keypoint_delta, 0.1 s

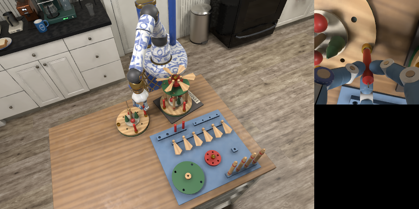R -159 924 701, 4 100 -1, 99 -4 16, 9, tips 0 -11 146, 11 7 146, -12 7 146. Base. Camera 1033, -7 79 61, 100 8 0

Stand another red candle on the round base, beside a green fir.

R500505500508500501492501498t500509496i489494494m511494494 B500500500
